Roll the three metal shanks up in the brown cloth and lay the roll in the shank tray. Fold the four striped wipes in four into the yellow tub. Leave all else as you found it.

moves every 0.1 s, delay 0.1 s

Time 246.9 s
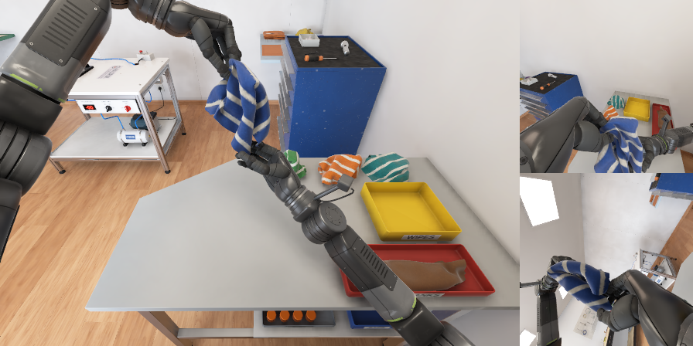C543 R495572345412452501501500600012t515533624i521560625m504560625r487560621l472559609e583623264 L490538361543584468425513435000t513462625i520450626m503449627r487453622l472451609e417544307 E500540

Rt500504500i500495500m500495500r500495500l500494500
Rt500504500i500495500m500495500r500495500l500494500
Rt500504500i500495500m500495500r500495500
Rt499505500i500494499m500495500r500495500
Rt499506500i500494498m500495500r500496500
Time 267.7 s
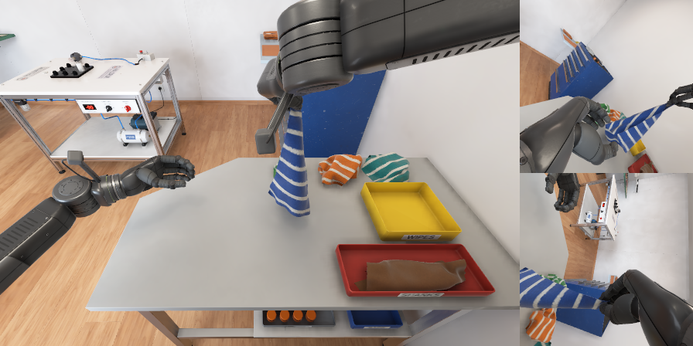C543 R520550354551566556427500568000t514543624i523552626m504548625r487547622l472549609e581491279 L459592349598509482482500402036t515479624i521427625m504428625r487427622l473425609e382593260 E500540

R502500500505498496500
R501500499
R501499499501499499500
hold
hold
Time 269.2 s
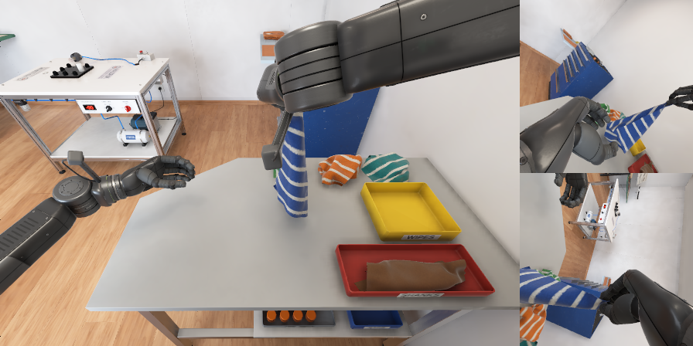C543 R520551354553559562424500565000t514543624i523552626m504548625r487547622l472549609e581492280 L459593349598509482482500402036t515479624i521427625m504428625r487427622l473425609e382593260 E500540

hold
hold
hold
hold
hold
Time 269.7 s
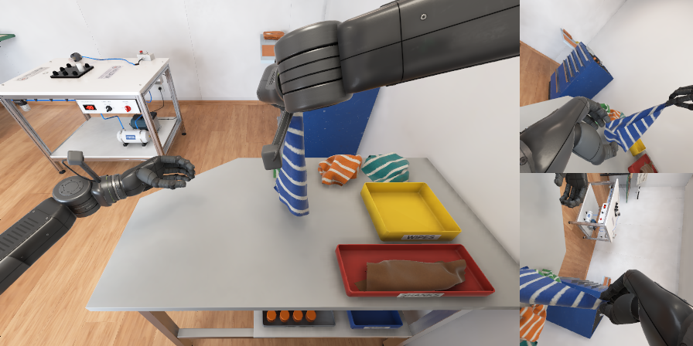C543 R520551354553559562424500565000t514543624i523552626m504548625r487547622l472549609e581492280 L459593349598509482482500402036t515479624i521427625m504428625r487427622l473425609e382593260 E500540

hold
hold
hold
hold
hold
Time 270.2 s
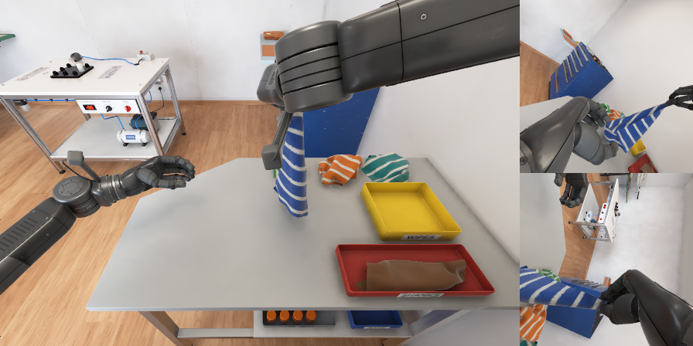C543 R520551354553559562424500565000t514543624i523552626m504548625r487547622l472549609e581492280 L459593349598509482482500402036t515479624i521427625m504428625r487427622l473425609e382593260 E500540

hold
hold
hold
hold
hold
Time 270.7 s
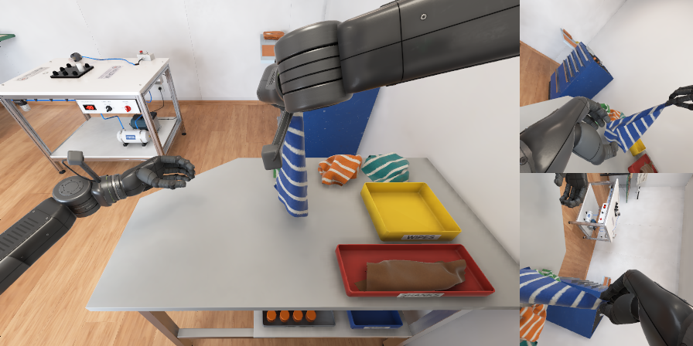C543 R520551354553559562424500565000t514543624i523552626m504548625r487547622l472549609e581492280 L459593349598509482482500402036t515479624i521427625m504428625r487427622l473425609e382593260 E500540

hold
hold
L508499503500503501500t500504500i500496500m500496500r500496500l500496500
L515499507500505501500
L523499511500508502500
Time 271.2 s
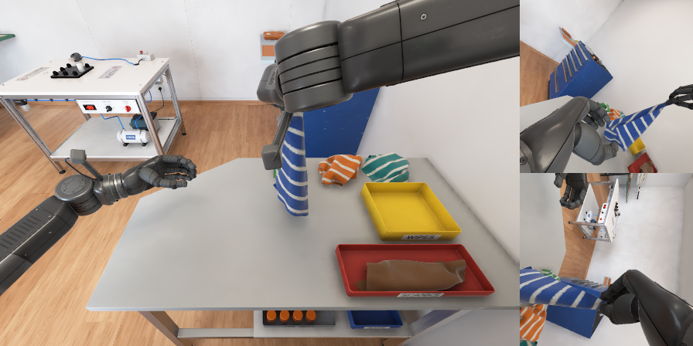C543 R520551354553559562424500565000t514543624i523552626m504548625r487547622l472549609e582492280 L460593350597509479479500402040t515480624i521425625m504426625r487425622l473423609e383594261 E500540

L528500514501509502500e519501532
L533500517501511502500
L534500517501511502500
L534500516501511503500
L534501515501511503500
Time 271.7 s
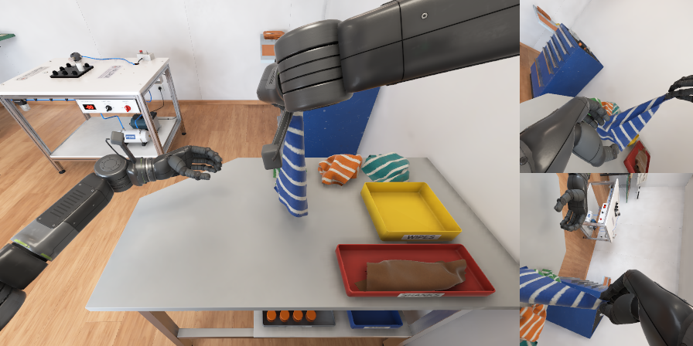C543 R520550354553559562424500565000t514543624i523552626m504548625r487547622l472549609e581492280 L475593356592512463462500407044t515482624i521423625m504424625r487423621l473421609e394595277 E500540

L537501516501511503500
L538501516501511502500
L537500515502511502500
L532501512502509502500
L523500508501506502500
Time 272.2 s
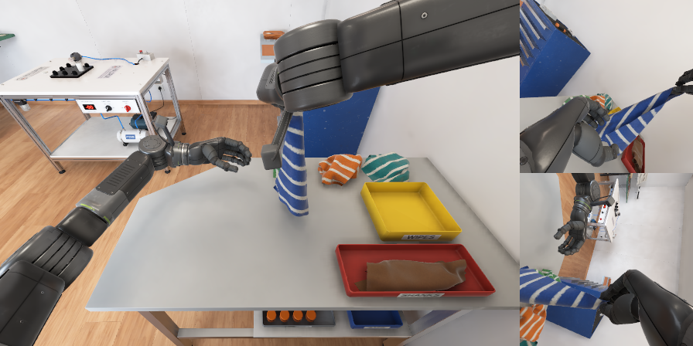C543 R520550354553559562424500565000t514543624i523552626m504548625r487547622l472549609e581492280 L492594364582516445445500417044t515482624i521423625m504424625r487423621l473421609e414592295 E500540

L513500504
L506499501
L503498500
L502498500
hold
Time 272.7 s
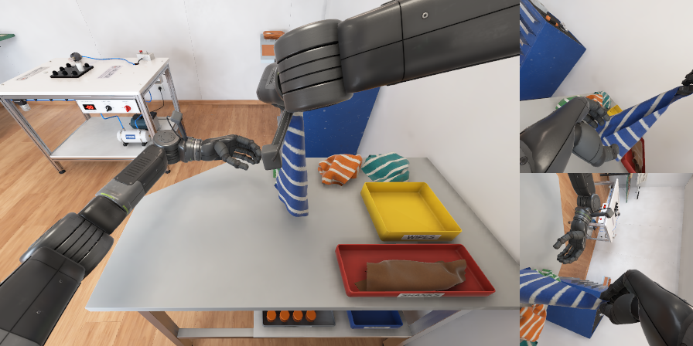C543 R520550354553559562424500565000t514543624i523552626m504548625r487547622l472549609e581492280 L497595366580518443442499419044t515482624i521423625m504424625r487423621l473421609e422589300 E500540

hold
hold
hold
hold
hold
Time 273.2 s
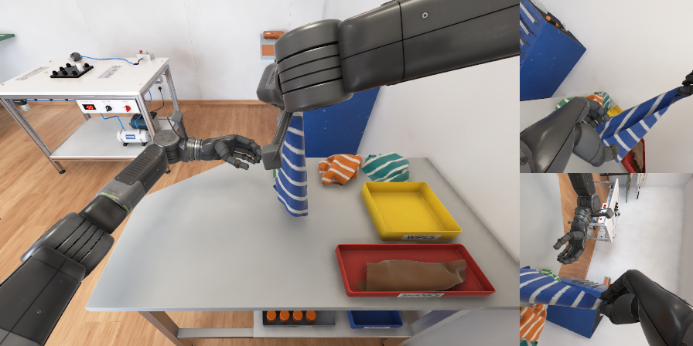C543 R520550354553559562424500565000t514543624i523552626m504548625r487547622l472549609e581492280 L498595366580518443442499419044t515482624i521423625m504424625r487423621l473421609e422589300 E500540

hold
hold
hold
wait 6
L504500498t500494500i500504500m500505500r500505500l500504500
L508501498
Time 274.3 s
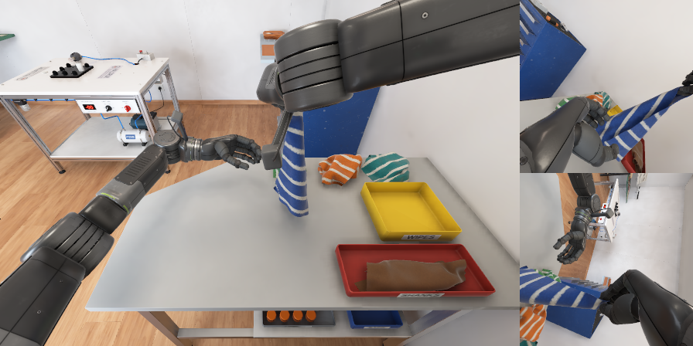C543 R520550354553559562424500565000t514543624i523552626m504548625r487547622l472549609e581492280 L497595366580518443442499419044t515482624i521423625m504424625r487423621l473421609e422589300 E500540

L512503497r500505500l500504500
L515504496i500503500m500502500l500503500e505501501
L517504495t500496499i500501500e505502501
L517503495t500500501e505503500
L516504494t500497500i500501500
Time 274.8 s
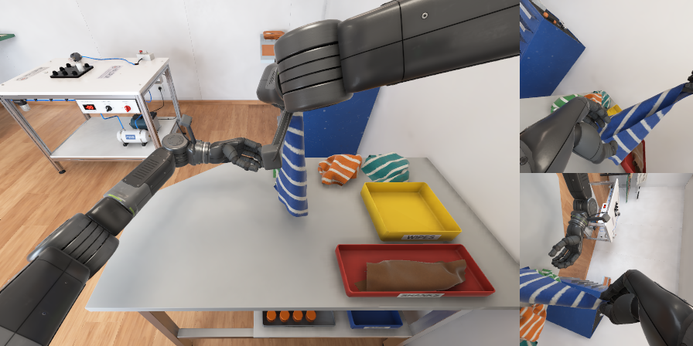C543 R520550354553559562424500565000t514543624i523552626m504548625r487547622l472549609e581492280 L503597365580518443442499419032t515476624i521428625m504429625r487429621l473427609e424590300 E500540

L514504492t501490498i500505500m500503500
L514503488t500500499i500499500m500500501
L513502485t500504500i500500501
L511501484m500499500
L508502484
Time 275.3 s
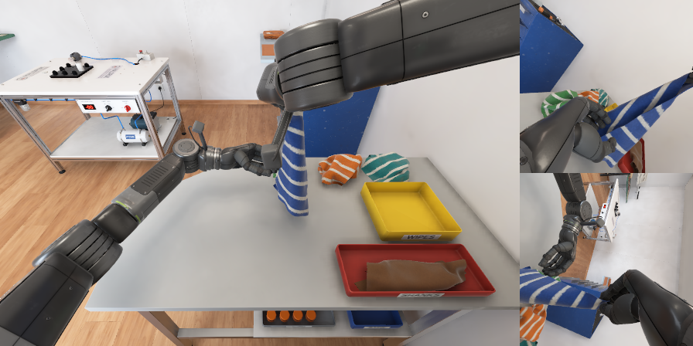C543 R520550354553559562424500565000t514543624i523552626m504548625r487547622l472549609e581492280 L511599360580518443442499419029t515473623i521429625m504430626r487429621l473427609e424593298 E500540

L507501484
L507501485
L506500487
L504500490
hold
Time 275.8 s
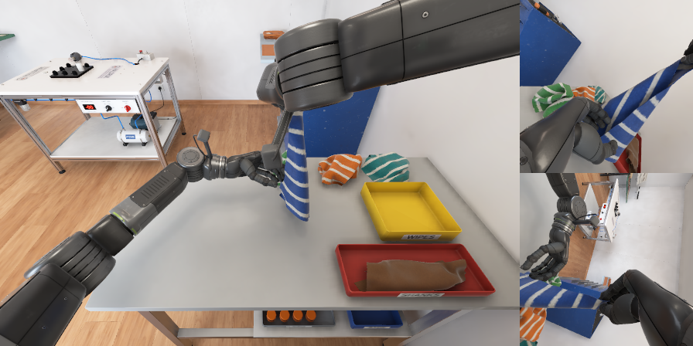C543 R520550354553559562424500565000t514543624i523552626m504548625r487547622l472549609e581492280 L515600353580518443442499419031t515476624i521430626m504430625r487429621l473427609e421597295 E500540

L501499497
hold
hold
L500499499
hold
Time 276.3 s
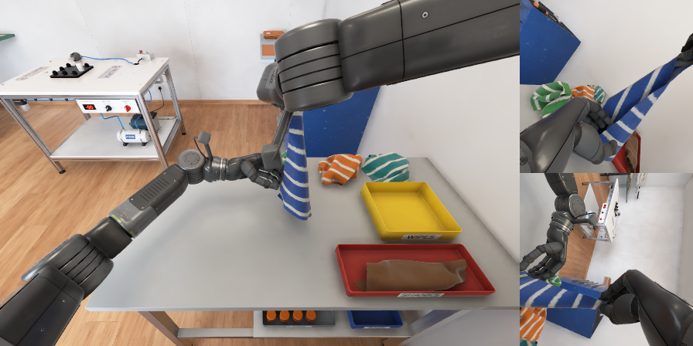C543 R520550354553559562424500565000t514543624i523552626m504548625r487547622l472549609e581492280 L515600352580518443442499419031t515476624i521430626m504430625r487429621l473427609e421597294 E500540

hold
hold
hold
hold
hold
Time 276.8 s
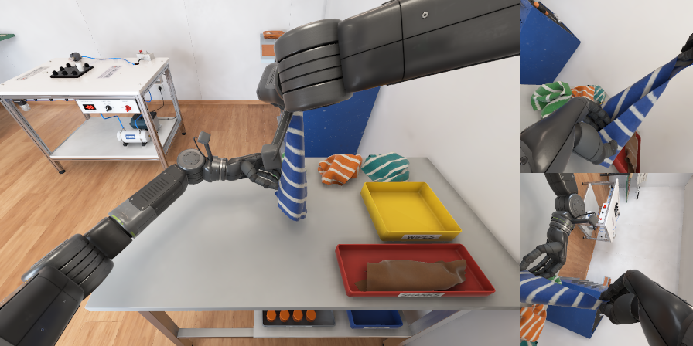C543 R520550354553559562424500565000t514543624i523552626m504548625r487547622l472549609e581492280 L515600352580518443442499419031t515476624i521430626m504430625r487429621l473427609e421597294 E500540

hold
hold
hold
hold
hold
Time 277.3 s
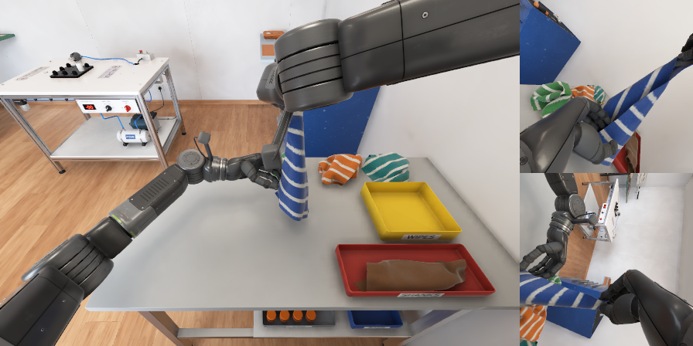C543 R520550354553559562424500565000t514543624i523552626m504548625r487547622l472549609e581492280 L515600352580518443442499419031t515476624i521430626m504430625r487429621l473427609e421597294 E500540

hold
hold
hold
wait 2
L501501499
L501504499
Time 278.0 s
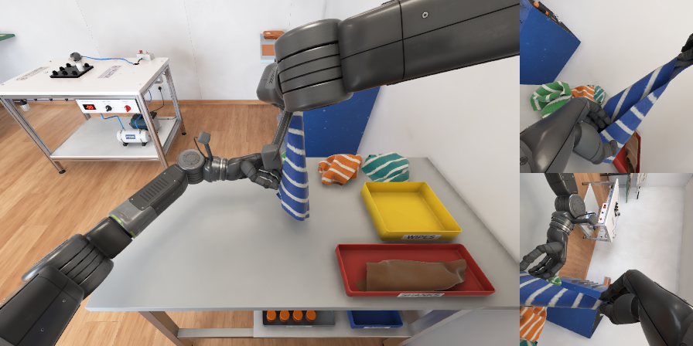C543 R520550354553559562424500565000t514543624i523552626m504548625r487547622l472549609e581492280 L515600352580518443442499419031t515476624i521430626m504430625r487429621l473427609e421597294 E500540

L502506498
L502508498
L502509497
L502511497
L502511497e502502499
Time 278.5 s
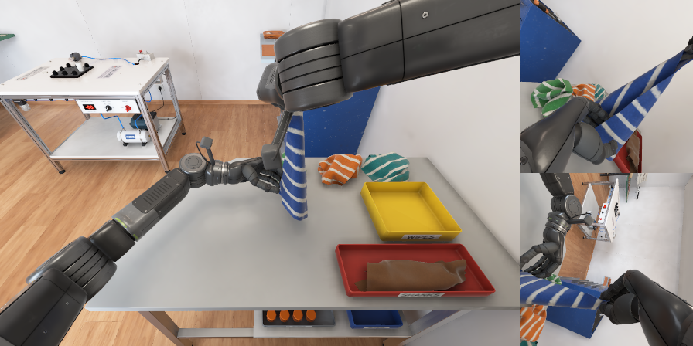C543 R520550354553559562424500565000t514543624i523552626m504548625r487547622l472549609e581492280 L516603351580518443442499419031t515476624i521430626m504430625r487429621l473427609e422599293 E500540

L503511498
L503509498
L503509498
L502507498
L501505498
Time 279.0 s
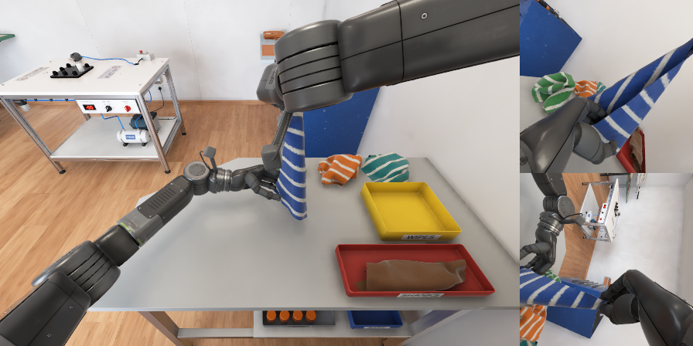C543 R520551354553559562424500565000t514543624i523552626m504548625r487547622l472549609e581492280 L517609351580518443442499419031t515476624i521430626m504430625r487429621l473427609e423601293 E500540

hold
hold
L500499499
hold
hold
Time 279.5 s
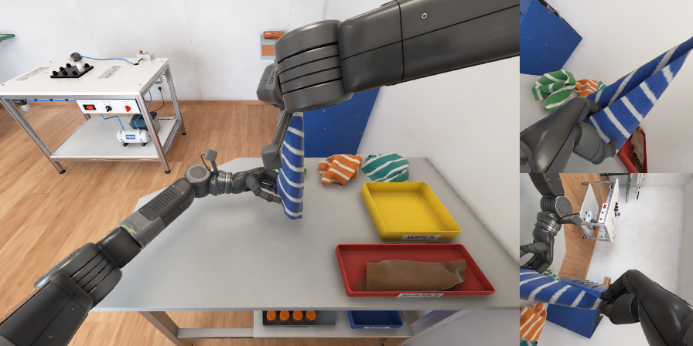C543 R520551354553559562424500565000t514543624i523552626m504548625r487547622l472549609e581492280 L517611350580518443442499419031t515476624i521430626m504430625r487429621l473427609e424602292 E500540

hold
hold
hold
hold
hold
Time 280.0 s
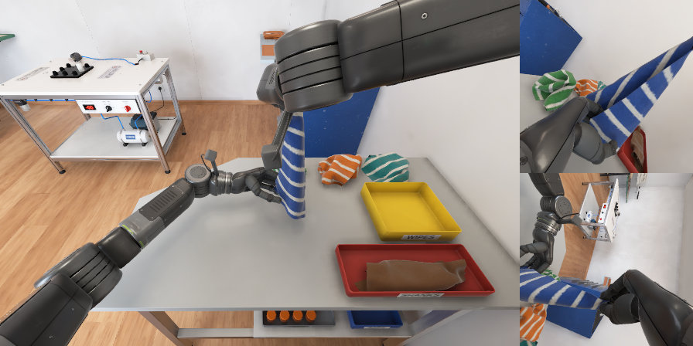C543 R520551354553559562424500565000t514543624i523552626m504548625r487547622l472549609e581492280 L517611350580518443442499419031t515476624i521430626m504430625r487429621l473427609e424602292 E500540

hold
hold
hold
hold
hold
hold
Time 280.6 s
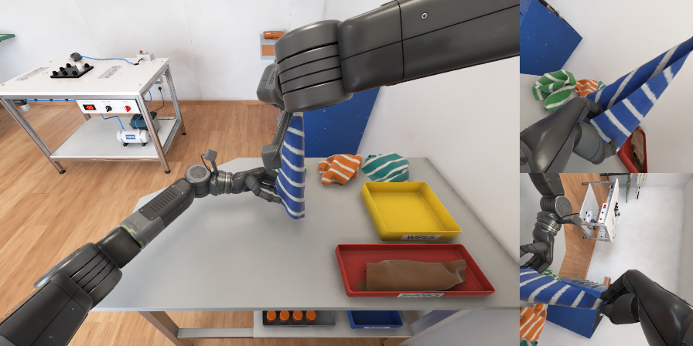C543 R520551354553559562424500565000t514543624i523552626m504548625r487547622l472549609e581492280 L517611350580518443442499419031t515476624i521430626m504430625r487429621l473427609e424602292 E500540

hold
hold
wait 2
L499499502t500497501i500505500m500504500r500504500l500503500
L498500505t500496501i500507500m500505500r500505500l500504500
L498500507t500496500i500507499m500505500r500505500l500505500
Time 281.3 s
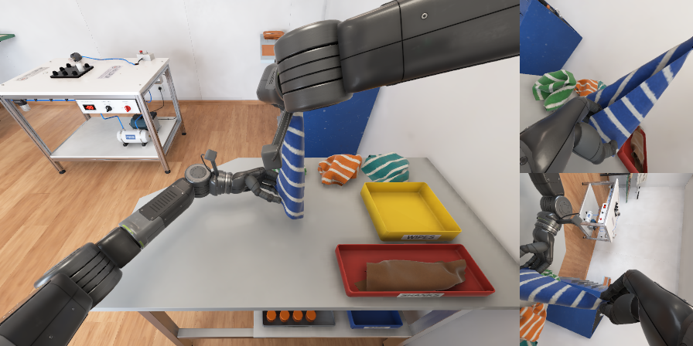C543 R520551354553559562424500565000t514543624i523552626m504548625r487547622l472549609e581492280 L517611350580518443442499419031t515476624i521430626m504430625r487429621l473427609e424602292 E500540

L498500507t500494500i500507500m500505500r500505500l500505500
L498500507t500495500i500506500m500505500r500505500l500505500
L498500507t500496500i500505500m500505500r500505500l500506500
L497500507t500495500i500507500m500505500r500505500l500506500
L497500506t500495500i500506500m500505500r500505500l500506500
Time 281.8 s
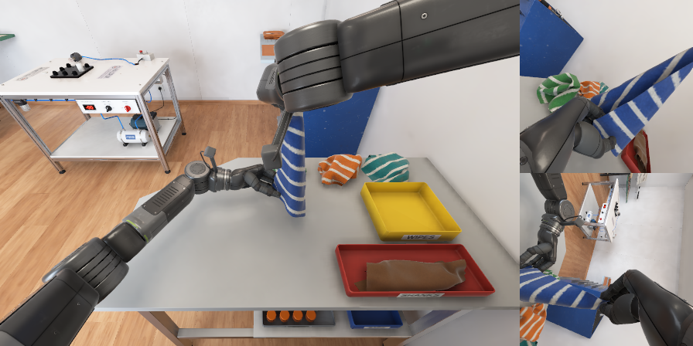C543 R520551354553559562424500565000t514543624i523552626m504548625r487547622l472549609e581492280 L516612355580518443442499419013t515468625i521442626m504439625r487438622l472436609e427600294 E500540

L499499504t499495500i500507500m500505500r500505500l500506500
L500499501t499495500i500507499m500505500r500505500l500506500
Lt500495500i500506499m500505500r500505500l500506500
Lt500494500m500506500r500505500l500506500
Lt500492499m500506500r500505500l501505500
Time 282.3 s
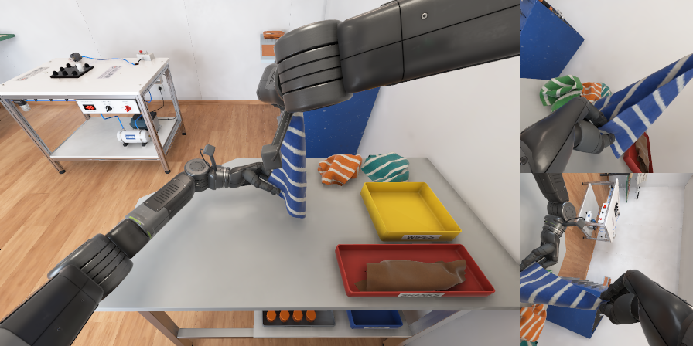C543 R520551354553559562424500565000t514543624i523552626m504548625r487547622l472549609e581492280 L515612357580518443442499419001t515463625i521449626m504446626r487445622l472445610e428599295 E500540

Lt500495498i500502499m500502499r500506500
Lt501486496i499508498m500503498
Lt502478492i499512495m501505497
Lt503473490i498515494m501506497
Lt503475489
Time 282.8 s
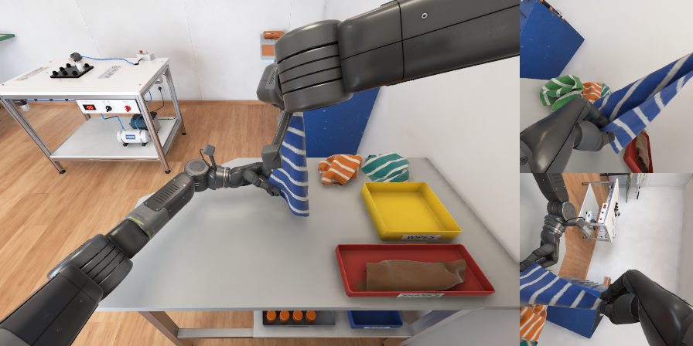C543 R520551354553559562424500565000t514543624i523552626m504548625r487547622l472549609e581492280 L515612357580518443442499419000t515461625i522448626m504450626r487453622l473451610e428599295 E500540

hold
hold
hold
hold
hold
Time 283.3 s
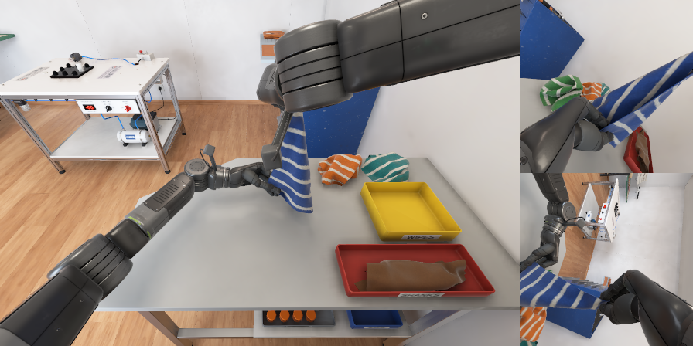C543 R520551354553559562424500565000t514543624i523552626m504548625r487547622l472549609e581492280 L515612357580518443442499419000t513460625i519448626m504450626r487453622l473451610e428599295 E500540

hold
hold
hold
hold
hold
